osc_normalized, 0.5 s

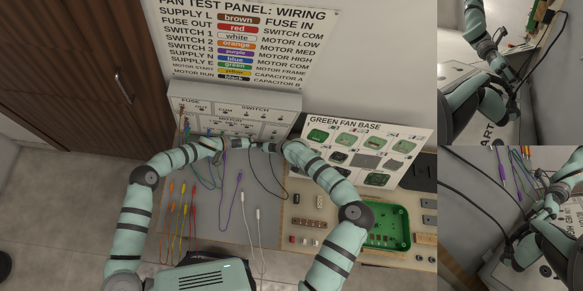R 664 -160 48, 50 -15 -85, 0 98 -18, 1, tips 15 29 90, 16 47 92, 5 38 53. L 668 -76 53, 49 -43 -76, -1 87 -50, 1, tips 16 -29 90, 19 -47 92, 6 -38 52. Base. Camera 223 -11 1146, 35 5 -93, 14 -99 0

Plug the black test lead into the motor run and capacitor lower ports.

[-0.046, -0.012, 0.012, 0.000, 0.000, 0.000, 0.99, -0.014, -0.056, 0.044, -0.011, 0.043, 0.041, 0.000, 0.000, 0.000, 0.050, -0.006, 0.012, -0.001, 0.002, -0.004, 1.00, 0.008, -0.040, -0.030, 0.009, 0.039, -0.034, 0.000, 0.000, 0.000, 0.000, 0.000, 0.000]
